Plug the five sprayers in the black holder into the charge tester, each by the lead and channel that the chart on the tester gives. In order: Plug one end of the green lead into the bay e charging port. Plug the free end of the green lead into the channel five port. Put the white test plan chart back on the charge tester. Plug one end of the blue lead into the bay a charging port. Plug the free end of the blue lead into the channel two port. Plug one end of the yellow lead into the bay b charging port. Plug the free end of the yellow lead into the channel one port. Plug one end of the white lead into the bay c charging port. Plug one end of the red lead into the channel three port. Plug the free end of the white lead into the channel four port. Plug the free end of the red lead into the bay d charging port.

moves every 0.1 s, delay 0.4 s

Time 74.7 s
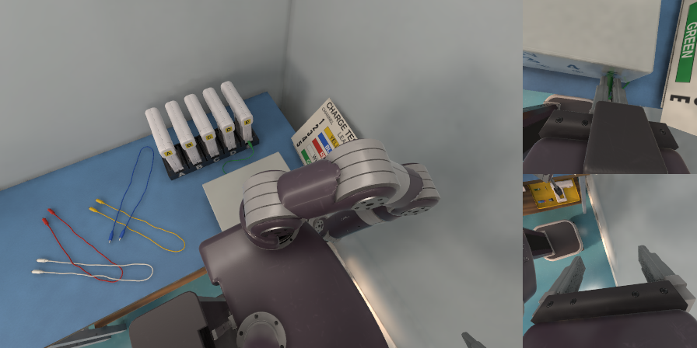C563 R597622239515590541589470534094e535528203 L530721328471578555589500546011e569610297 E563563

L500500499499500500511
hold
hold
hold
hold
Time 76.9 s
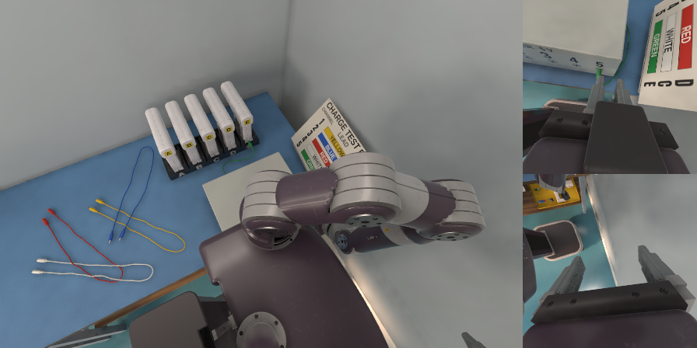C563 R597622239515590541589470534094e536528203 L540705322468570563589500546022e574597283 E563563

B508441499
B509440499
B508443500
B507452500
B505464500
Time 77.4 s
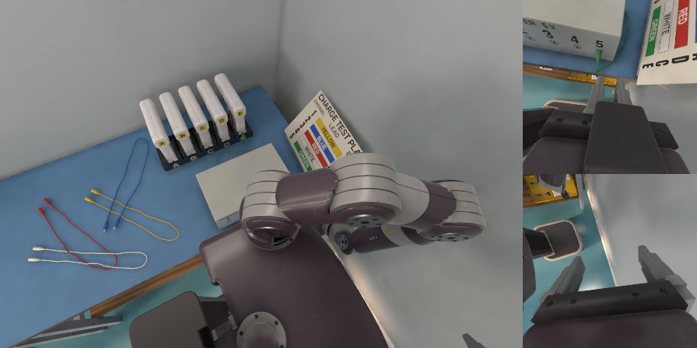C563 R598622239515590540589470534094e538528200 L540705322468570563589500545022e575597280 E563563

B503478500
hold
hold
hold
hold
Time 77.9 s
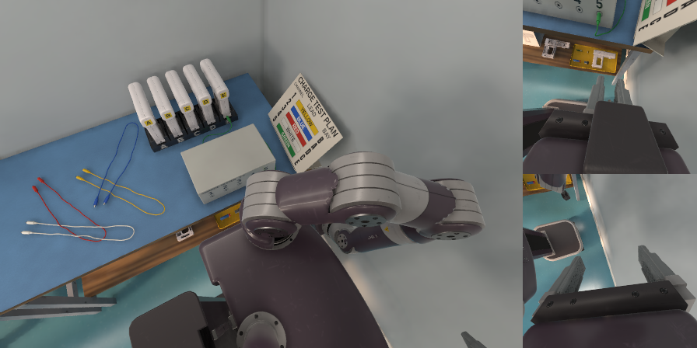C563 R597623240515590541589470534094e534528204 L539705324467570563589500546022e572597285 E563563

hold
hold
hold
hold
hold
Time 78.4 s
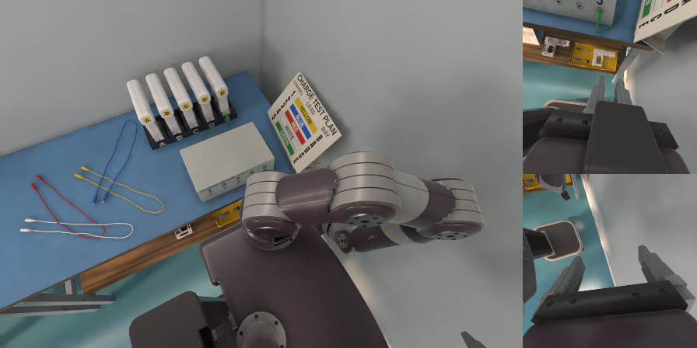C563 R598622239515590540589470534094e536528203 L540705322468570563589500546022e574597283 E563563

L500502507498501503505
L502504514497501506506
L504507524495502510500
L505509531493502513504
L505511535492503515500
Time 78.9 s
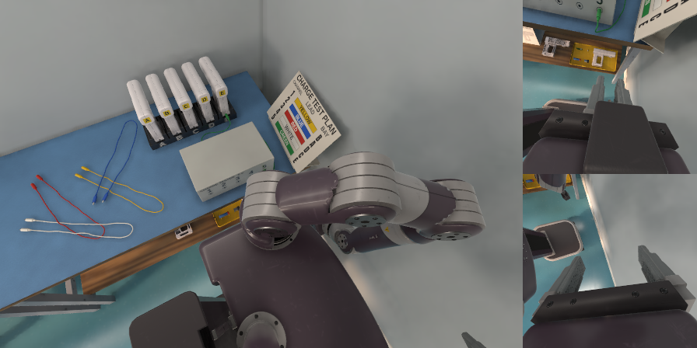C563 R597622239515590541589470534094e536528203 L540705322467570563589501545022e574597285 E563563

L505511536492503516503
L505511536492503516500
L505510536491503516504
L505509535492504515500
L505508533493503514500
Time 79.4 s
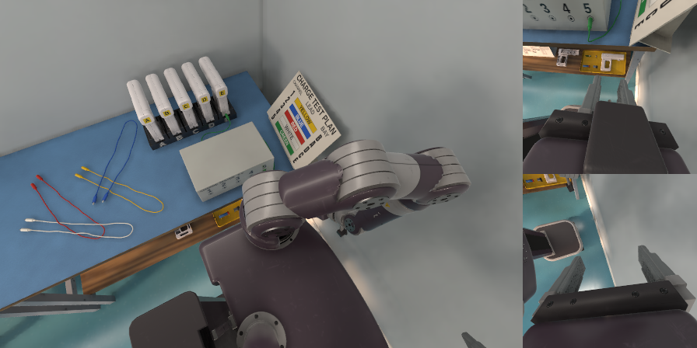C563 R597622239515590541589470534094e535528203 L542710339453568556587528539035e575602307 E563563

L505507525495502511500
L503505517496502507500
L501502508498502503500
L500500502500501501504
hold
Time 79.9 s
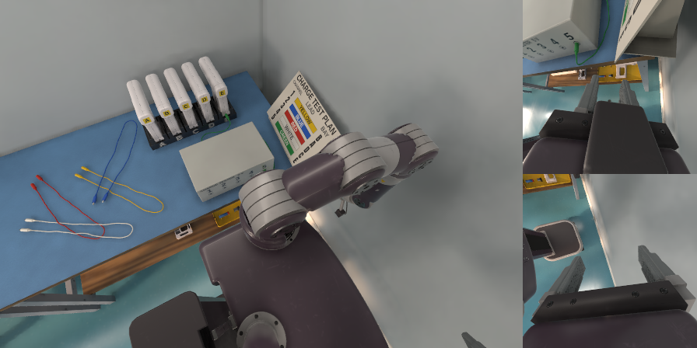C563 R597622239515590541589470534094e535528203 L545715357438561549578555530039e573612323 E563563

hold
hold
hold
L499499500500500500497
hold
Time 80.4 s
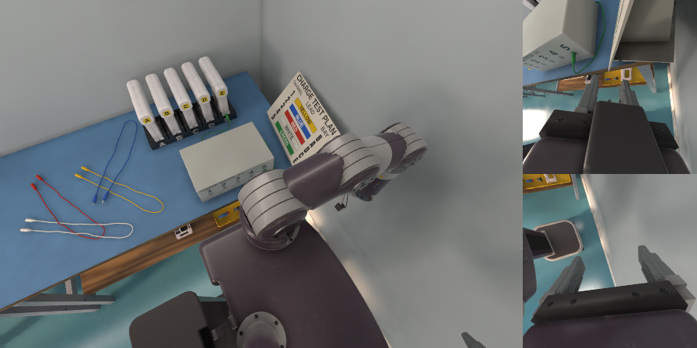C563 R597622239515590541589470534094e535528203 L545716359437560549577558528039e572614325 E563563

hold
hold
hold
L497499506500500500497
L494499513500500500493
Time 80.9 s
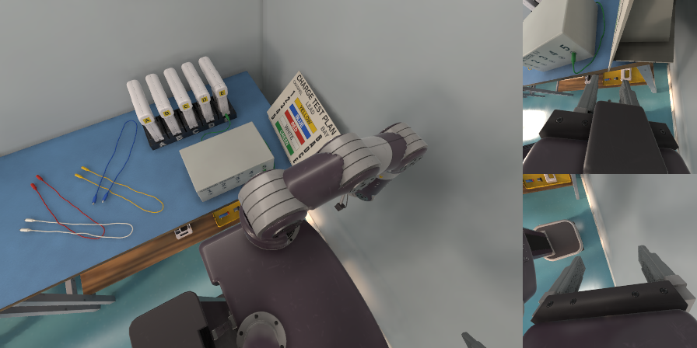C563 R597622239515590540589470534094e535528203 L545716359437560549577558528040e572613325 E563563

L493500518
L492500519500500499496
L492500519
L492500519500500500497
L493500517
L494499514
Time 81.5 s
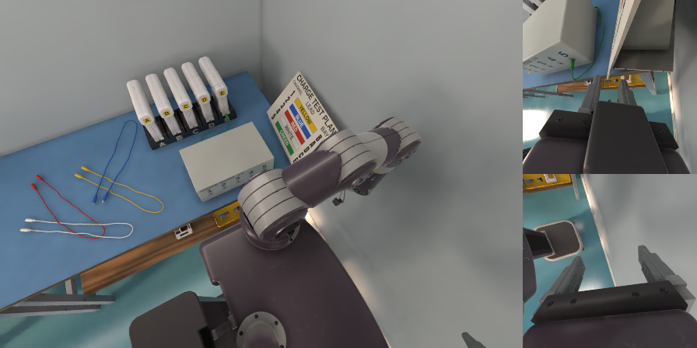C563 R597622239515590541589470534094e535528203 L543716366437560549577558528029e569614330 E563563

L496499507
L498499502
hold
L499499499500501500474
hold
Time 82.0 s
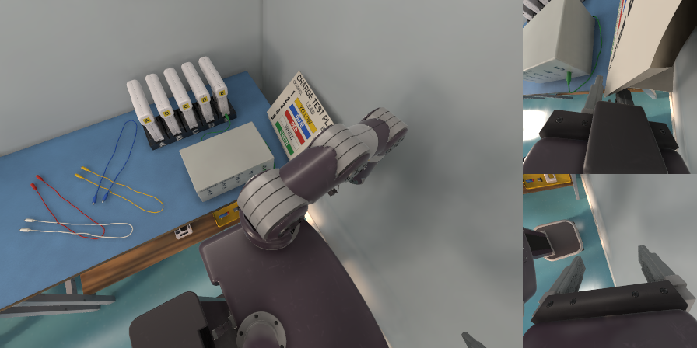C563 R597622239515590540589470534094e535528203 L540716374437560549577558528026e565614336 E563563

hold
hold
hold
hold
L495493497502499498500
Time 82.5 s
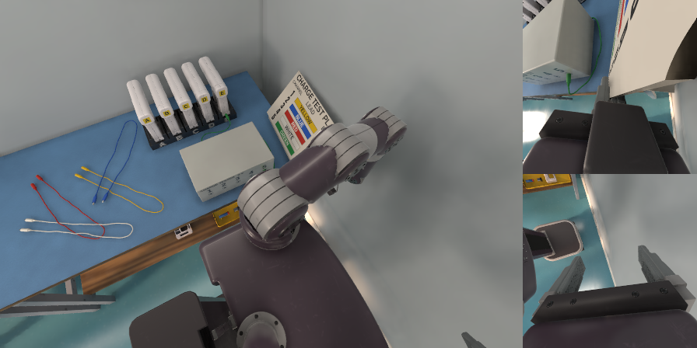C563 R597622239515590540589470534094e535528203 L540716374437560549577558527007e565614336 E563563

L492487496503498497500
L490482495504498495500
L489480494505498495500
L489480494505497495500
L489480495504497496500
L490482495504498496500
L492486495504498497500
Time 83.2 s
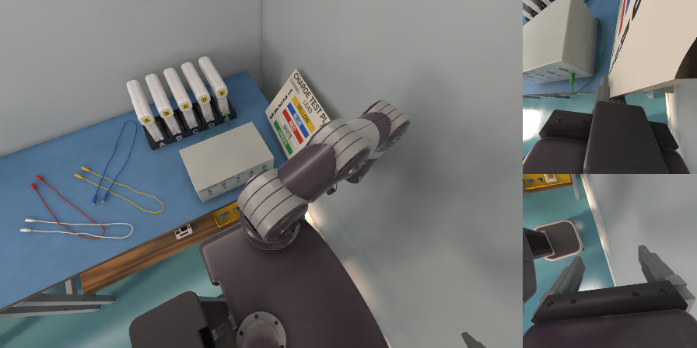C563 R597622239515590540589470534094e535528203 L536711372440563550580552530007e564606336 E563563

L495491497503499498500
hold
hold
hold
L496489498503499499500
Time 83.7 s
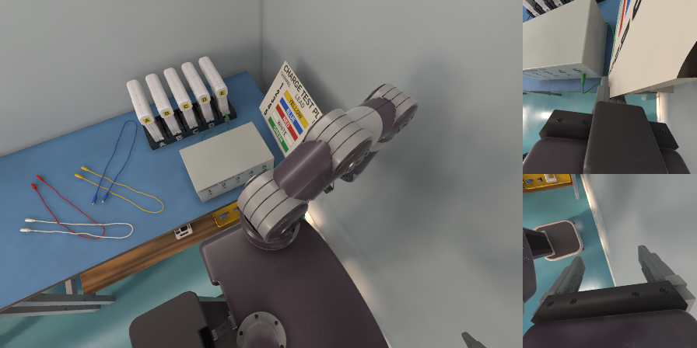C563 R597622239515590540589470534094e535528203 L532703370443564551582544536007e562597337 E563563

L492479497504498498500
L488470496504496496500
L486466495503495496500
L487468497503492496500
L488475498503489497500
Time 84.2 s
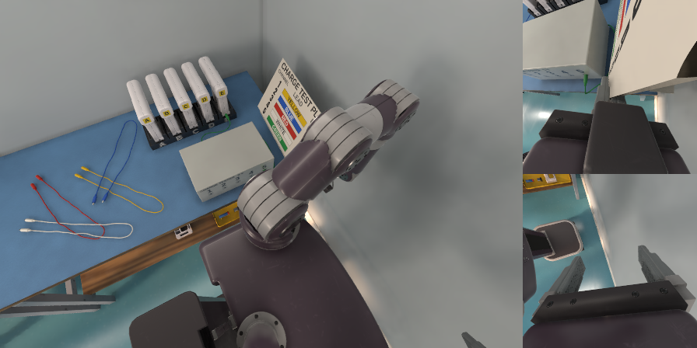C563 R597623239515590540589470534094e535528203 L530699370444565552583541538007e561593336 E563563

L491485501503486499500
L495494502502485500500
L497498503501484501500
L497498503501485501500
L496498502501485501500
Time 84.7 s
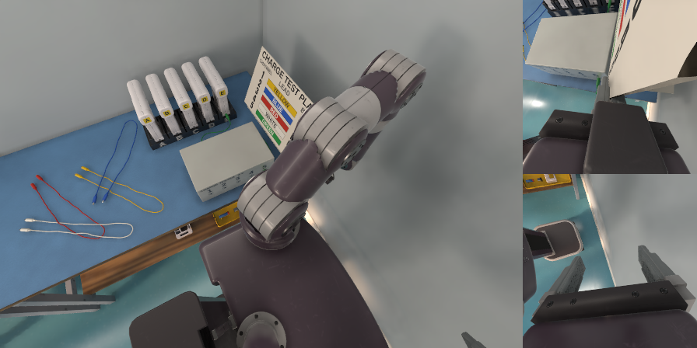C563 R597622239515590540589470534094e536528203 L525686369441567545578534553007e555578338 E563563

L497498501502486501500
L497498501502485501500
L497498502501485500500
L496499502501485500500
L496499502501486501500
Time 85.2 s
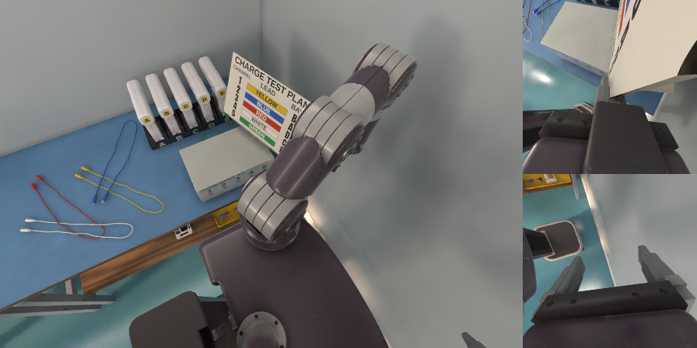C563 R597622239515590540589470534094e535528203 L523686370430567526560534573007e553580342 E563563

L495499502501486502500
L494500502501486501500
L492501501501485501500
L491501501501485501500
L489501501501485501500
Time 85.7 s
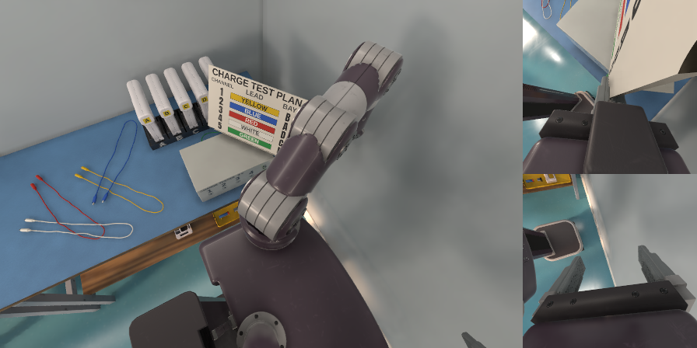C563 R597622239515590540589470534094e535528203 L521686372426567505537534586007e549583348 E563563

L488502501501486501500
L487503501501486502500
L487503501500485502500
L487503501500485501500
L487503501501486501500
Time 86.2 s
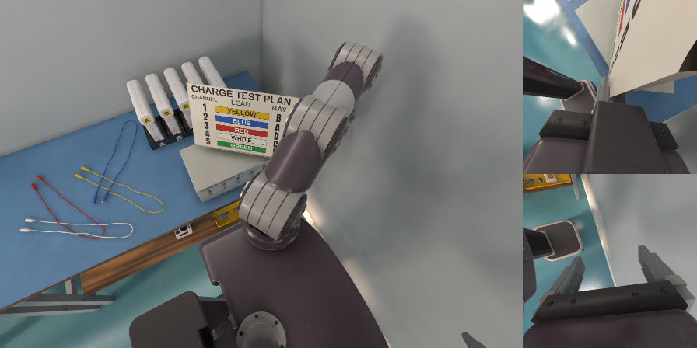C563 R597622239515590540589470534094e535528203 L516687373427567485512534593007e543587354 E563563

L487503501501486501500
L487503501500485502500
L487503501500485501500
L488503502500486501500
L490502501500489501500
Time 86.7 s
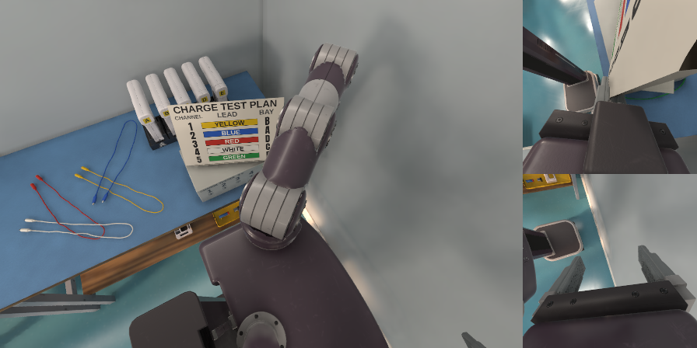C563 R597622239515590540589470534094e536528203 L509690374434567465485534593007e534592360 E563563

L493501500500493502500
L496500499
L498499499500499501500
hold
L500498499
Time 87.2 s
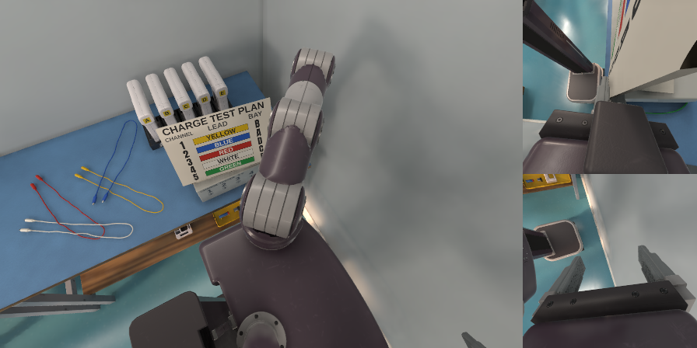C563 R598622239515590540589470534094e536528202 L504692375444567451464534587007e526597364 E563563

hold
hold
L500498498
L499497497
L499497497500499501500
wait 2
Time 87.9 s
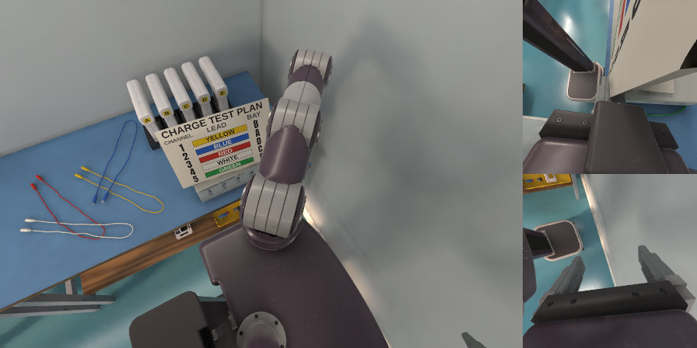C563 R597622239515590540589470534094e536528203 L503692375444567450464534587007e525598365 E563563

L499500501499499502500
L498501503500497502500
L498503503500496501500
L498504503500497500500
L499504501
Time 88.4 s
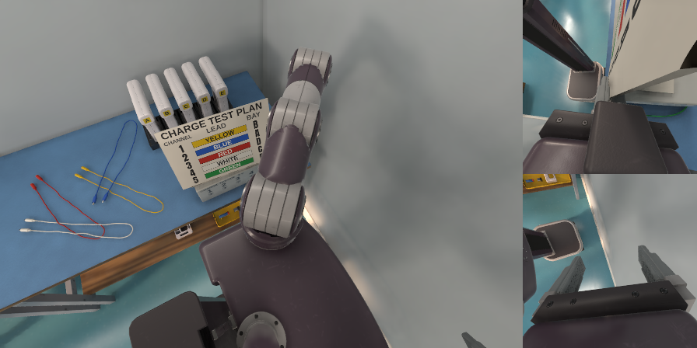C563 R597622239515590540589470534094e536528203 L503692375445566449462534586007e525598365 E563563

L499504499
L499504498499500500500
hold
hold
L499501498
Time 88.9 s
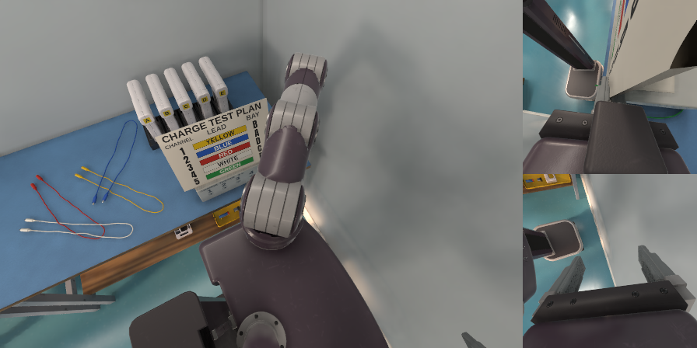C563 R597622239515590541589470534094e536528203 L502693377446566448458533585007e524601366 E563563

L499500498499500498533
L499499498
hold
hold
hold
hold
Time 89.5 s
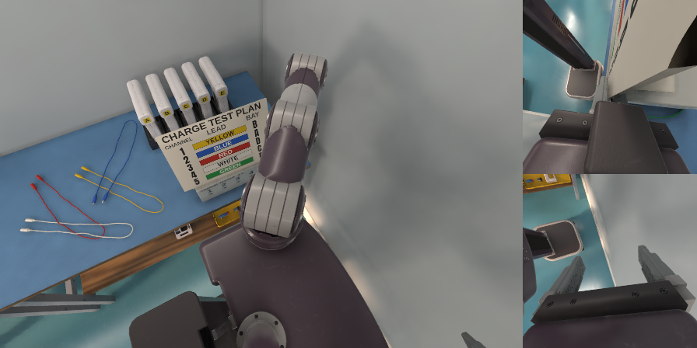C563 R597622239515590540589470534094e536528203 L502693377447567448459534585040e523601366 E563563

L503491503
L505482508
L507475512
L507471513
L503463515
